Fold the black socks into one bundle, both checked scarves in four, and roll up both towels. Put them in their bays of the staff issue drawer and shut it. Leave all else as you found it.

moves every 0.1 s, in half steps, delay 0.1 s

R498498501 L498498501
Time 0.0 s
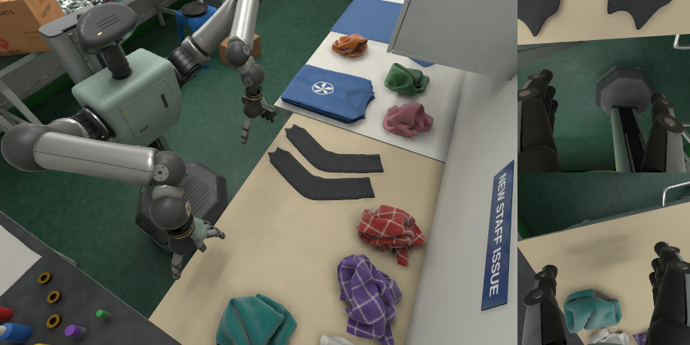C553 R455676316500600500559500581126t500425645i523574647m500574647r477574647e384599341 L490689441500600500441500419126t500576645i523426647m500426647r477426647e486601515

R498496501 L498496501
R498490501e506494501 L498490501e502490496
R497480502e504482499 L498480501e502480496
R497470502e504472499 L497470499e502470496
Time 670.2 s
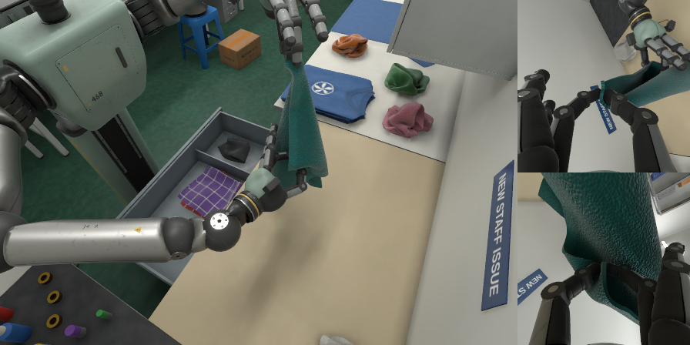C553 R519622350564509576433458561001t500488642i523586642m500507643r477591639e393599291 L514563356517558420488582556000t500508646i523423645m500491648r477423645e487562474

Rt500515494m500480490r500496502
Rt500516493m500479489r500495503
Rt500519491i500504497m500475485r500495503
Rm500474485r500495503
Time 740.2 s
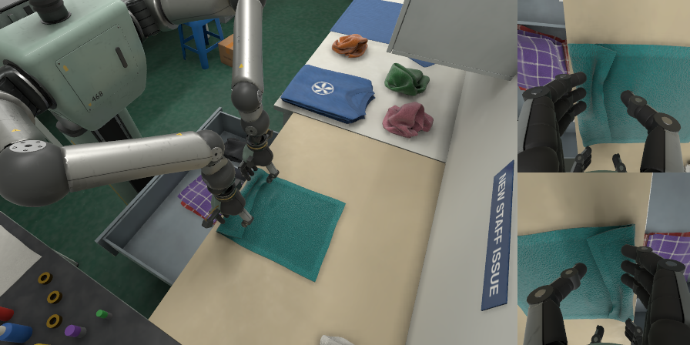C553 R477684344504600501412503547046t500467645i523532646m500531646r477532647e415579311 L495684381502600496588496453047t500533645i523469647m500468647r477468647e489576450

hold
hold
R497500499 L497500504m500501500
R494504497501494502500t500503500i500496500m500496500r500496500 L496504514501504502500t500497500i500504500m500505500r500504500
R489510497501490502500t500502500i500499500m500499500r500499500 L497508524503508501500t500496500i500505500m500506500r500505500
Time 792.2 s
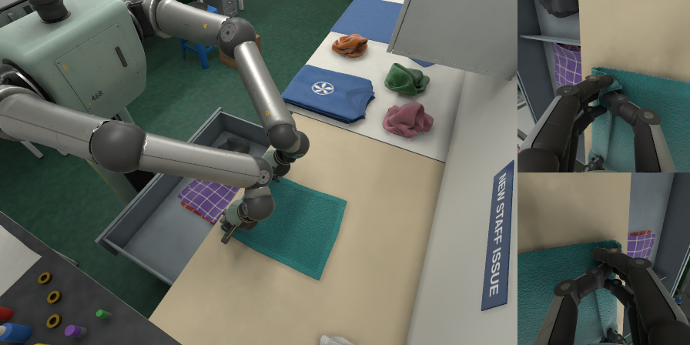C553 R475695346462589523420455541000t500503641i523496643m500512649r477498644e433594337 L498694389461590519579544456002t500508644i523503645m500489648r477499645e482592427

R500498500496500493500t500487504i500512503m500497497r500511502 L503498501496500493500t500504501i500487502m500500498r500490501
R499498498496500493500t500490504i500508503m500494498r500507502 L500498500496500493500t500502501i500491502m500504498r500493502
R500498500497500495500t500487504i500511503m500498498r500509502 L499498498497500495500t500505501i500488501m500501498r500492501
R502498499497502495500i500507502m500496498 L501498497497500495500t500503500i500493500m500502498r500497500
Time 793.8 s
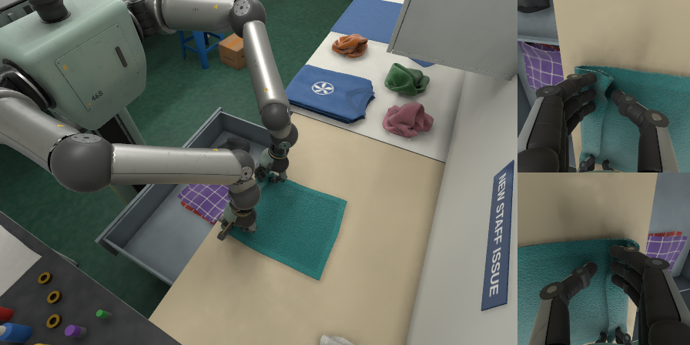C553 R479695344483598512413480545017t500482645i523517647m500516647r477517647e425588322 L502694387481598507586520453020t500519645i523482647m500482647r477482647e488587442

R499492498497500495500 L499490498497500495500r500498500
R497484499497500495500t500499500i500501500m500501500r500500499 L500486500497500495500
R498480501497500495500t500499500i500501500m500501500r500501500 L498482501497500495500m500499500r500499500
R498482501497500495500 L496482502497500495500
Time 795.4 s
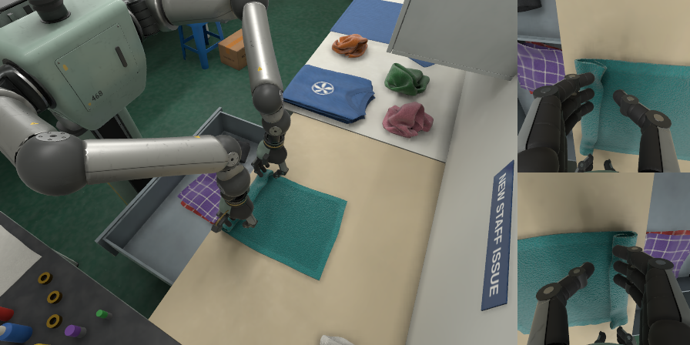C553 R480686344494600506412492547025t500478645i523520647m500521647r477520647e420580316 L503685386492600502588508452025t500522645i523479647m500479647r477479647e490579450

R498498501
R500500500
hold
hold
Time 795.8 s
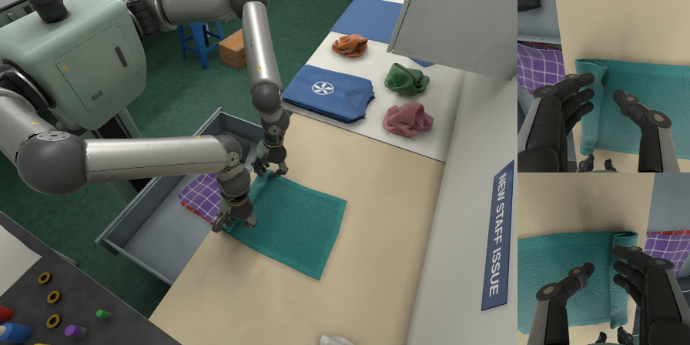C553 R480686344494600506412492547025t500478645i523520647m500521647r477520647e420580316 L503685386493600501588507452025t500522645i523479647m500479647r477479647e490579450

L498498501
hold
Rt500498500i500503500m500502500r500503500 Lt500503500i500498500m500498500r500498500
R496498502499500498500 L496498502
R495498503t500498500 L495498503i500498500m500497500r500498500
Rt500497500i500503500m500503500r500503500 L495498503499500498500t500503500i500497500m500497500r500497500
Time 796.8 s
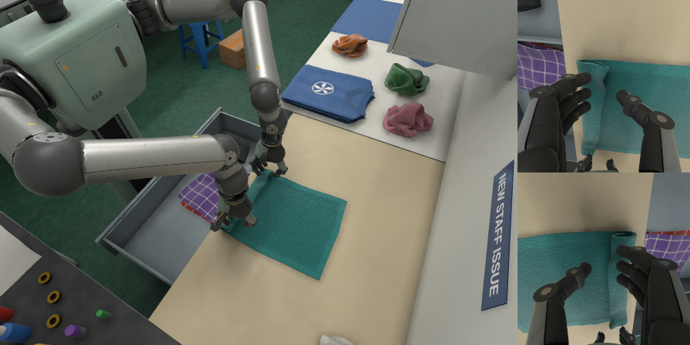C553 R479686344495600505412493547034t500473645i523526647m500525647r477526647e419580316 L502685387494600501588506452035t500527645i523474647m500474647r477474647e490579452

R496498505499500498500t500498500i500501500m500502500r500501500 L494500501499500498500t500502500i500499500m500498500r500498500
R496500509498500496500t500495500i500504500m500505500r500505500 L493500499t500505500i500496500m500495500r500495500
R497500511t500499500i500501500m500501500r500501500 L490500498498500496500t500502500i500499500m500498500r500499500
R497500511499500498500t500496500i500504500m500504500r500504500 L489500497t500505500i500495500m500496500r500496500
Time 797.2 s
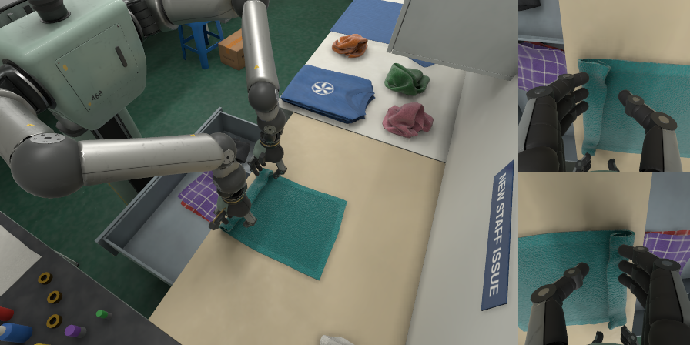C553 R479686345497600504412495547041t500470646i523528647m500529647r477529647e419580315 L501685387495600500588505452042t500530645i523471647m500471647r477471647e490579452

R497500511498500496500t500499500i500502500m500501500r500501500 L489500497499500498500t500502500i500498500m500499500r500499500
R497502511t500495500i500505500m500504500r500505500 L489502497499500498500t500505500i500495500m500496500r500495500
R498500510t500498500i500501500m500501500r500501500 L489502497t500502500i500498500m500498500r500498500
R498500510499500498500t500495500i500504500m500504500r500504500 L491500496499500498500t500505500i500496500m500495500r500495500
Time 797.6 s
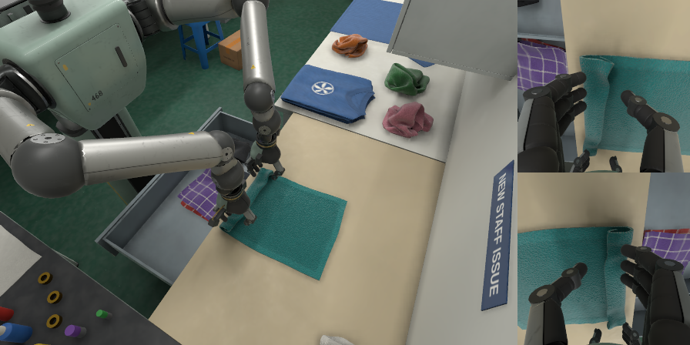C553 R478687347498600504412497547047t500467645i523532647m500531647r477532647e419580315 L499686386496600499588503452048t500534645i523468647m500468647r477468647e490579452

R498500510t500498500i500501500m500502500r500501500 L491500496498500496500t500502500i500498500m500498500r500498500
R497500511499500498500t500495500i500504500m500505500r500505500 L489500497t500505500i500495500m500495500r500495500
R497500511t500498500i500502500m500502500r500502500 L490500498t500502500i500498500m500498500r500498500
R497500511501500497500t500495500i500505500m500504500r500505500 L489502497499500498500t500505500i500495500m500495500r500495500
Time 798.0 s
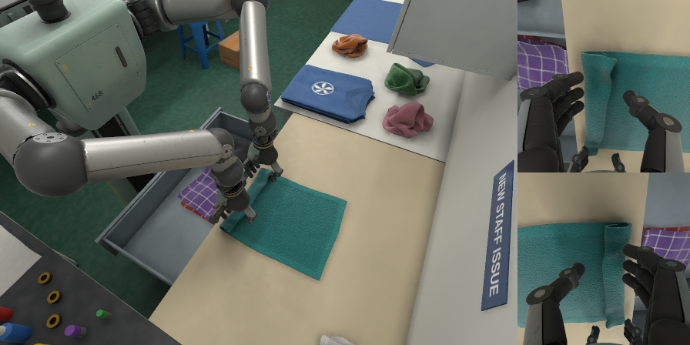C553 R478687349499600503412498547053t500464645i523534647m500535647r477535647e419580316 L497686385498600498588501452055t500537645i523464647m500464647r477464647e490579452

R497500511t500498500i500502500m500502500r500502500 L489502497t500502500i500498500m500498500r500498500
R496502509499500498500t500495500i500505500m500505500r500505500 L489500497t500505500i500495500m500495500r500495500
R497502511t500498500i500502500m500502500r500502500 L491500496499500498500t500502500i500498500m500498500r500498500
R498500510499500498500t500495500i500505500m500505500r500505500 L491500496t500505500i500495500m500495500r500495500
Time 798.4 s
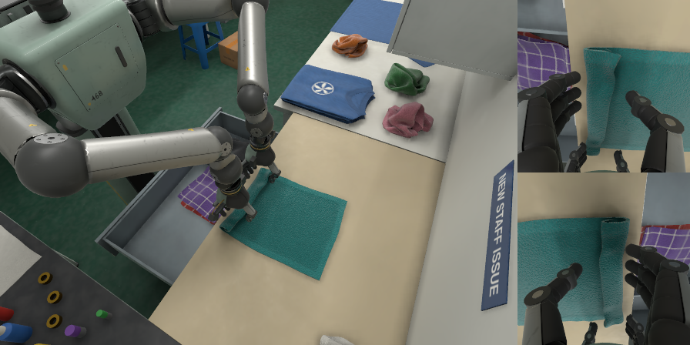C553 R478687351501600503412499547060t500460645i523538647m500538647r477538647e420581316 L495687384499600498588500452063t500541645i523460647m500460647r477460647e490580452

R498504508t500493500i500507500m500507500r500507500 L492504498t500508500i500493500m500493500r500493500
R497510504499500498500t500491500i500509500m500509500r500509500 L496510500499500498500t500509500i500492500m500492500r500492500
R496514502t500498500i500501500m500501500r500501500 L498514501t500502500i500499500m500499500r500499500
R496514502499500498500t500497499i500502499m500502499r500502499 L498516501499500498500t500503500i500498500m500498500r500498500
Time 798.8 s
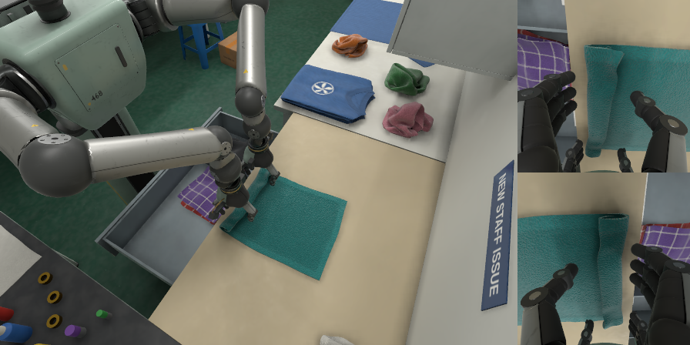C553 R478689353502600502412500547074t500454646i523546647m500546647r477546647e420582316 L494689383500600497588499452077t500548646i523453647m500453647r477453647e490581451

R497516499t500496499i500503499m500503499r500503499 L498516501t500503500i500498500m500498500r500498500
R497516499499500498500m500504500r500504500 L496516502499500498500
R498514501t500497500i500503500 L498514501i500498500m500498500r500498500
R496514502499500498500t500498500i500502500m500502500r500502500 L498514501499500498500
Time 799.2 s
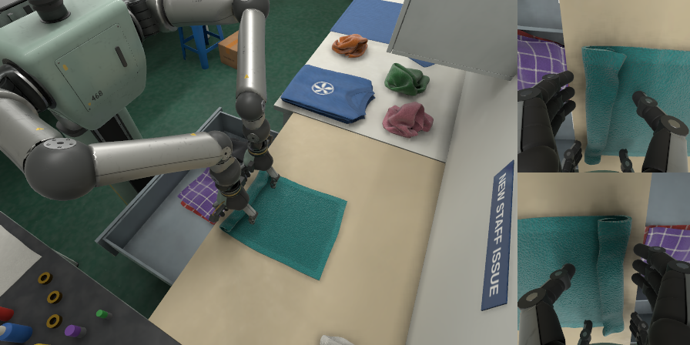C553 R478693353503600502412501547080t500451645i523548646m500548647r477548646e420584316 L494693383501600497588498452080t500550646i523452647m500452647r477452647e491583451

R496514502 L498514501
R496514502499500498500 L498516501499500498500
R500510500t500501500i500499500m500498500r500498500 L500512500t500498500
R502504499499500498500m500498500r500498500 L502504499499500498500t500495500i500501500m500501500r500501500
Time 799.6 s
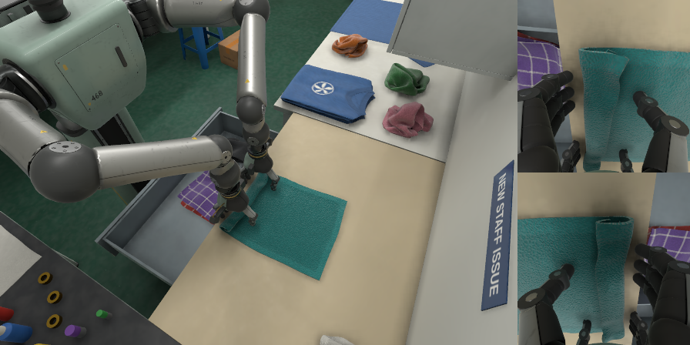C553 R478696353503600501412503547082t500450645i523549646m500549647r477549646e421586316 L495696383502600496588497452081t500550646i523452647m500452647r477451647e491585450

R502500499t500503500i500496500m500497500r500496500 L504498498t500498500
R502498499499500498500t500503500i500498500m500499500r500499500 L504498498t500501500i500499500m500499500r500499500
R504498498t500504500m500499500r500499500 L502498499499500498500t500498500i500501500m500501500r500501500
R504498498t500501500i500497500m500497500r500497500 L504498498
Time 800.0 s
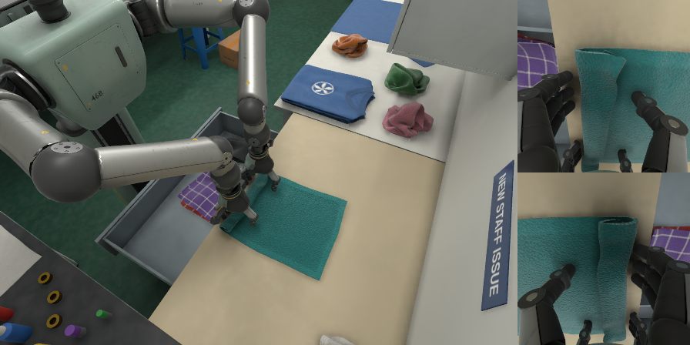C553 R479697352504600501412504547077t500452645i523546646m500547647r477547646e421587316 L496696383502600496588496452079t500548646i523451647m500452647r477452647e491586450

R504498498499500498500t500503500i500495500m500495500r500495500 L504498498
R504498498t500503500i500495500m500495500r500495500 L503498496
R503498496i500495500m500495500r500495500 L503498496499500498500m500501500r500501500
R503498496499500498500t500504500i500496500m500496500r500496500 L502498499
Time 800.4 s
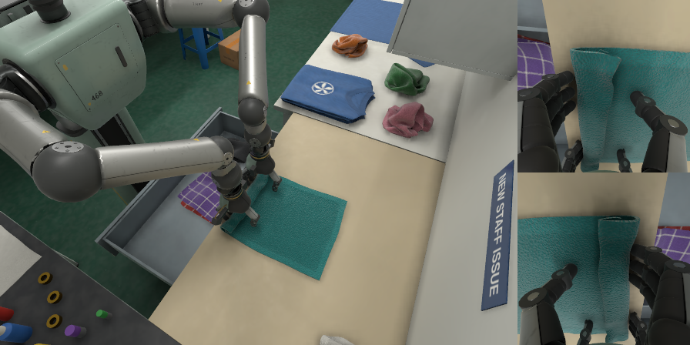C553 R480697352505600500412504547070t500455645i523542646m500543646r477542646e421587317 L497696382503600496588495452076t500546646i523452647m500452647r477452647e491586450

R502498499t500505500i500495500m500495500r500495500 L502498499499500498500i500501500m500501500
R502498499t500505500m500496500 L504500498t500499500m500501500r500501500
R504498498499500498500t500505500i500495500m500495500r500495500 L504500498499500498500
R504498498t500505500 L504500498i500502500m500501500
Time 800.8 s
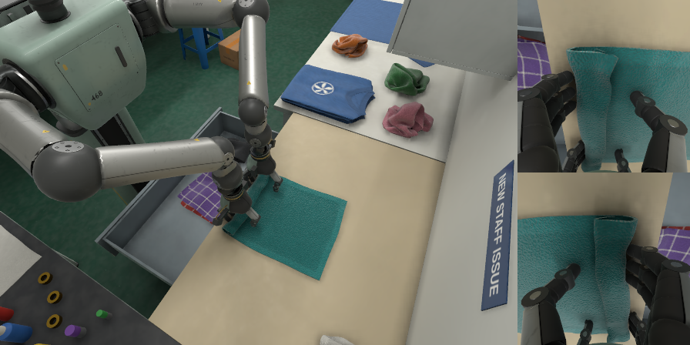C553 R481697351506600500412505547061t500459645i523538646m500538647r477538646e421587317 L497696382504600495588494453075t500546645i523451647m500453647r477453647e491586449

R504498498499500498500t500505500i500495500m500495500r500495500 L504498498498500496500r500501500
Rt500505500 L504500498
R502498499499502498500t500502500i500499500m500499500r500499500 L504500498
Rt500503500i500498500m500498500r500498500 Lt500499500m500501500
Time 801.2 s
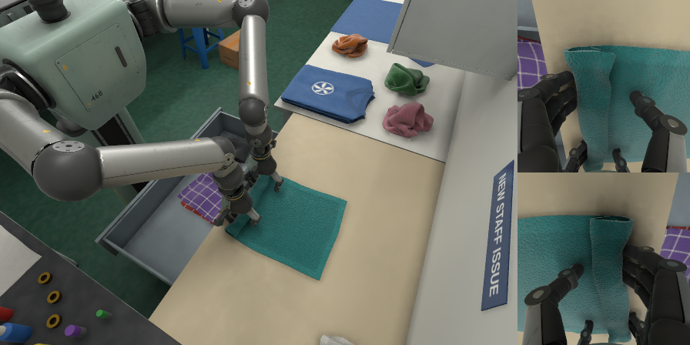C553 R482696351507600499412507547051t500464645i523533647m500533647r477533647e421587317 L498696381505600495588493453074t500546645i523451647m500454647r477454647e490586449

Rt500501500i500499500m500499500r500499500
Rt500503500i500498500m500498500r500498500
Rt500501500i500499500m500499500r500499500 Li500503500r500501500
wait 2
Lm500501500
Lt500498500i500503501m500502500r500501500
Li500503501
Lt500498499i500503500
Li500504500m500502500r500502500
Lt500498500
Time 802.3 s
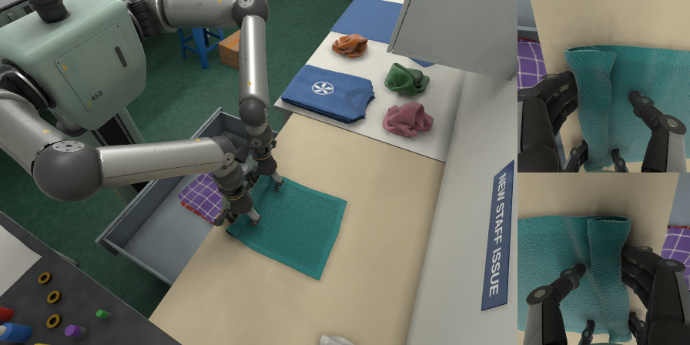C553 R482696351507600499412507548048t500466645i523532647m500532647r477532647e422587317 L499696381505600495588493453069t500543645i523453647m500456647r477455647e490586449

Lt500498500i500504500m500502500r500503500
Li500505500m500502500
Lt500498500m500502500r500502500
Lt500498500i500504500m500503500r500502500
Lt500498500i500504500r500502500
Lt500498500m500503500r500503500
Lt500498500i500503500m500503500
Lt500497500i500503500
Li500503500m500503500r500502500
Lt500497500i500503500m500503500r500502500
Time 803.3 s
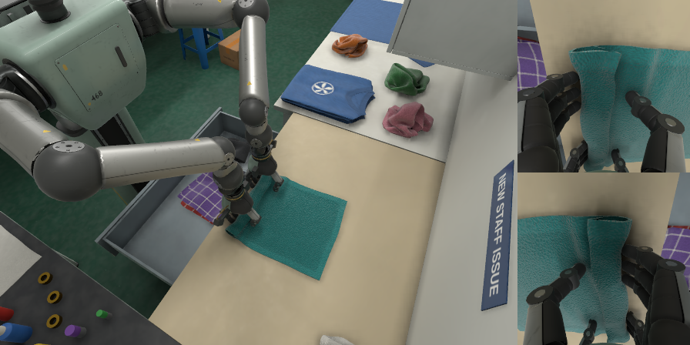C553 R482696351507600499412507548048t500466645i523532647m500532647r477532647e422587317 L499696381505600495588493453061t500539645i523459646m500460647r477460647e490586449

Li500503500m500503500r500503500
Lt500498500i500503500m500503500
Lt500498500i500503500m500503500r500503500
Lt500497499i500503500
Li500503500m500503499r500503499
L498498501t500497499i500503500
Lt500498500i500503500m500503500r500502500
Lt500498500i500503500r500502500
Lm500502500
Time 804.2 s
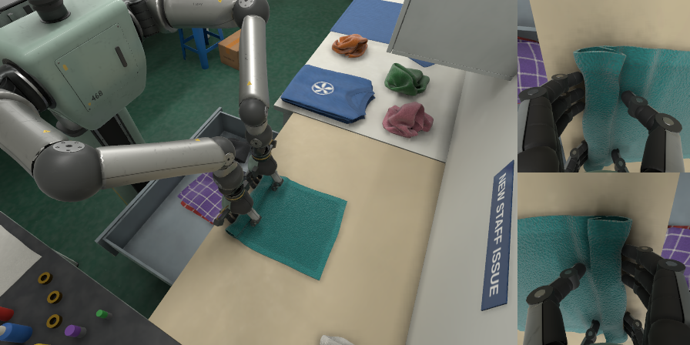C553 R482696351507600499412507548048t500466645i523532647m500532647r477532647e421587317 L499696381505600494588493453049t500533644i523465646m500466646r477466646e490586449

Lt500501501i500501500m500501500r500501500
Rt500501500r500499500 Lt500501501i500501500m500501500r500501500
R497498499501500502500 L496498502t500499500
R499498498502498504500i500499500m500499500 L496498502501500502500t500496499i500502500m500502500r500502500
R500500500503498505500t500503500m500498500r500499500 L496496502503500505500t500499500i500502500
R500500500503500505500t500505500i500497500m500497500r500498500 L496498502503500505500t500498500i500501500m500501500
